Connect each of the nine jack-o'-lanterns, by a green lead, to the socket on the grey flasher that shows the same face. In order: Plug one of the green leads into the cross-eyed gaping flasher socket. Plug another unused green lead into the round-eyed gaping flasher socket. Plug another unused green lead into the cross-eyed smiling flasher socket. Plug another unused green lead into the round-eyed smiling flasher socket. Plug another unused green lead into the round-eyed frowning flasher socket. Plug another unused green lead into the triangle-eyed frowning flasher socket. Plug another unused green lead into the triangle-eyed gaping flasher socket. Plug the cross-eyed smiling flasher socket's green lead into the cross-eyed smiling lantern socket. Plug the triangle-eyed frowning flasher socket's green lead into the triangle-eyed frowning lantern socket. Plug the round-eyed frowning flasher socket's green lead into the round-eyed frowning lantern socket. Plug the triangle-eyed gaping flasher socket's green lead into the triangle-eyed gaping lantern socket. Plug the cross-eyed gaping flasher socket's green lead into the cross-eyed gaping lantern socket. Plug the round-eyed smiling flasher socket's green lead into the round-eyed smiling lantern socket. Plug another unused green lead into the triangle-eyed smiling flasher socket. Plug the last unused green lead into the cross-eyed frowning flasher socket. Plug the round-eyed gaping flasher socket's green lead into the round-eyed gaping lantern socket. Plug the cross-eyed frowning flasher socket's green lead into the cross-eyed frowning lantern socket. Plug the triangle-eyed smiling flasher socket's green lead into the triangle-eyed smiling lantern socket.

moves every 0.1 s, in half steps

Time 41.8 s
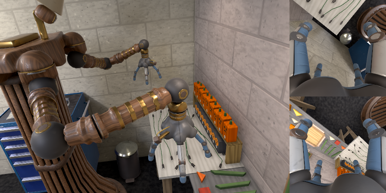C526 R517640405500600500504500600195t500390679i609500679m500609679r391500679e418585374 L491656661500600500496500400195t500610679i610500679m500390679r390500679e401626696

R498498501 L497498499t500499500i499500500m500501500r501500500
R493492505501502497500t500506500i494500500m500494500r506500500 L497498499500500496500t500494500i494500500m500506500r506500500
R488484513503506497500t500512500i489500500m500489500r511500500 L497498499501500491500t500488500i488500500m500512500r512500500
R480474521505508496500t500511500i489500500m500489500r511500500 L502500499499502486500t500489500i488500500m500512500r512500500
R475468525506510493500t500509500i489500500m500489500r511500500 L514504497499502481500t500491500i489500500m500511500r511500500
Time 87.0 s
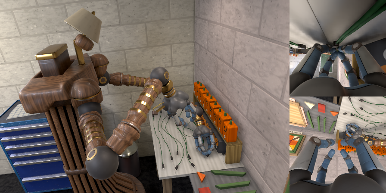C526 R536640467542590513539469587035t500472679i527500678m500527678r473500678e448618382 L579737510507564424563556553005t500515675i517495675m502491672r492502672e507663639

L496498501t500492496i485508491m498509495r508498495
Lt500493497i487508493m498507497r506498497
hold
Li486508492r507498496
L498498501
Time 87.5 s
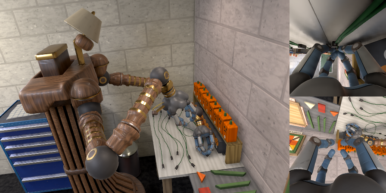C526 R536640467542590513539469587035t500472679i527500678m500527678r473500678e448618382 L578737510507564424563556553005t500516675i517495676m502491672r491502672e507663639

L496488501t500490494i482509489m498511493r511498493
L494474500t500491496i484509491m498509495r509498495
L490456502500492500500t500492496i485509492m498508496r508498496
L486442501500486500500e507444527
L483434505499482498500t500490494i483509490m498509494r509498494e510420530
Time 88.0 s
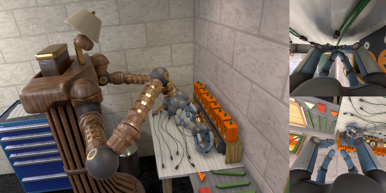C526 R536640467542590513539469587035t500472679i527500678m500527678r473500678e448618382 L577729510511565424560556557005t500516676i517496676m502492673r492502673e508655644

L481432507497478499500e512402525
L482436514497478499500i483510490e507410523
L482444520498482501500t500488493i481510488m498511492r512497492e499422524
L482452525498482501500t500489493i482510488m498510493r511497493e499426518
L483456526500482500500t500488493i481510488m498511493r511497492e493452525
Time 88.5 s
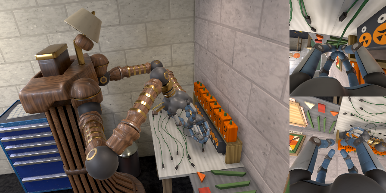C526 R536640467542590513539469587035t500472679i527500678m500527678r473500678e448618383 L573713514527563427548557567004t500516676i517496676m502492672r492503672e510627651

Re504502500 L478462532500482500500t500489494i483511489m498509494r510497494e480512547
L477462546497480499500t500491495i485511491m498507496r507497495e467556567
L477468556497478499500t500490494i484511490m498508495r508497495e459568570
L480470568497474499500t500487493i481511488m498511493r511497493e454562568
L477478582497468499500t500485491i478511486m498513491r514497490e447558571
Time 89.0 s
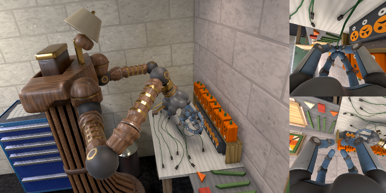C526 R536640468542590513539469587035t500472679i527500678m500527678r473500678e448618382 L568703528542562434534557575005t500516676i517496676m502492672r492503672e499638669

L477490593499466498500t500484490i477511484m498515489r515497489e439566569
L480500596499466498500t500483490i476511484r516497489e436568562
L485514597499466498500e435570552
L490526594499466498500t500484491e435572543
L493538591499466498500e437574532
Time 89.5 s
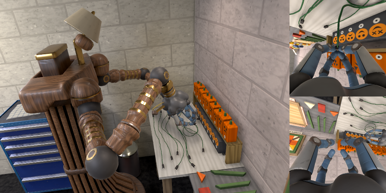C526 R536640467542590513539469587035t500472679i527500678m500527678r473500678e448618382 L565704554562560450509558581004t500516676i517496676m503493672r493503672e481657686

L496548588499466498500e439576520
L501554584501466497500e442578510
L503560578501466497500e445578503
L507562577501466497500e450572494
L514562574501464497500e457566489
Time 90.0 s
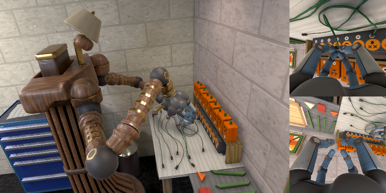C526 R536640467542590513539469587035t500472679i527500678m500527678r473500678e448618382 L567718578576558472484558580004t500516676i517496676m503493672r493503672e464677690

L523558564502468499500e472558479
L532552552502472499500i476512485m497515490e487550473
L536540537502476499500e503538469
L541528522502480499500e517526467
L537518511502488499500
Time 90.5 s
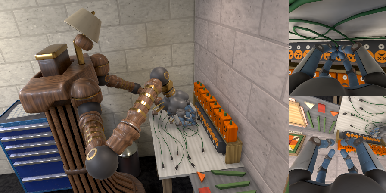C526 R536640467542590513539469587035t500472679i527500678m500527678r473500678e449618382 L576730592581558493466558574004t500516676i517496677m503493672r493503672e461689683

L527512504
L515504500t500487492i480513487m497511493r512497492
L504500500t500490494i485513491m497507496r507497496
Lt499489494
Lt499487492r508497495
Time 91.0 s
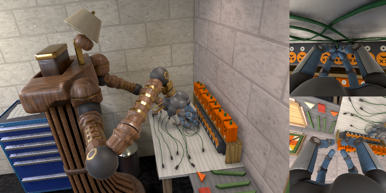C526 R536640467542590513539469587035t500472679i527500678m500527678r473500678e448618382 L581732592582557495464558573004t500516677i517497677m503492672r492503672e463689681

Lt499493496i492510495m497501500r501497499
hold
Li491510495
hold
hold
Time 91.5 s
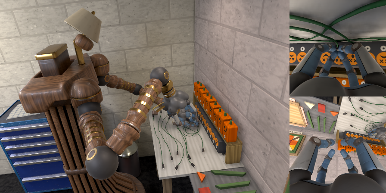C526 R536640467542590513539469587035t500472679i527500678m500527678r473500678e448618382 L581732592582557494464558573006t500517677i518497678m502491673r491502673e463690681

L501498502498494501500
L505496502499484503500
L506494500500478504500
L506494500500476506500t499492496i489509494m498504498r505498498
L507494501501482504500
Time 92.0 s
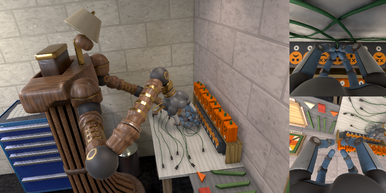C526 R536640467542590513539469587035t500472679i527500678m500527678r473500678e448618382 L582731592579560506452557567006t500517677i518497678m502491674r491502673e468693675

L507498501t499490495i486510492m498507496r507498496
L507498501t499491495i489509494m498504497r504498497
L510498503t499492495i491509494m498502498r502498498e511490500
L510498503i491509495
L510498503
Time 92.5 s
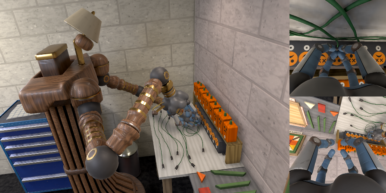C526 R536640467542590513539469587035t500472679i527500678m500527678r473500678e448618382 L585731593579561509449556565006t500517677i519497677m502491673r491502673e471692673

L508498503t499493496
L510500504t499491495i487509493m498505497r506498497
L510500504t499489494i484509491m498508495r509498495
Lt499487493i481509489m498511493r511498493
Lt499485492i478509487m498513492r513498492
